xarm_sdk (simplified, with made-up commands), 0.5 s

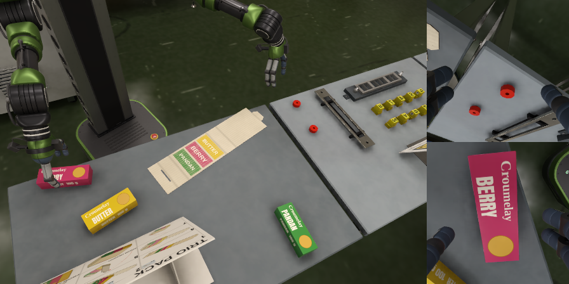R 506 -386 81, 0 0 -100, -84 55 0, 91, tips 0 -55 145, 12 54 147, -12 54 147. L 668 435 104, 37 -4 -93, -21 97 -13, 92, tips 0 55 145, 12 -54 146, -12 -54 146. Base. Camera 1087 -365 857, -38 43 -82, 67 74 8
right.set_servo_cartesian([506.0, -386.0, 81.4, -179.9, 0.1, -123.1])
right.set_gripper_position(616)
right.move_thumb(0.0, -54.9, 145.4)
right.move_index(11.5, 53.6, 146.6)
right.move_middle(-11.5, 53.6, 146.6)
left.set_servo_cartesian([668.4, 435.4, 103.5, -172.2, 20.2, -165.3])
left.set_gripper_position(619)
left.move_thumb(0.0, 54.8, 145.4)
left.move_index(11.5, -54.2, 146.5)
left.move_middle(-11.5, -54.2, 146.5)
base.move(0.0, 0.0, 0.0)

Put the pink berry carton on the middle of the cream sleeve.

right.set_servo_cartesian([505.8, -385.8, 44.3, -179.9, 0.1, -123.1])
right.set_gripper_position(322)
right.move_thumb(0.0, -31.6, 145.5)
right.move_index(11.5, 30.5, 146.5)
right.move_middle(-11.5, 30.5, 146.5)
left.set_servo_cartesian([668.6, 435.4, 103.4, -172.3, 20.2, -165.3])
left.set_gripper_position(621)
left.move_thumb(0.0, 55.1, 145.4)
left.move_index(11.5, -53.7, 146.1)
left.move_middle(-11.5, -53.7, 146.1)
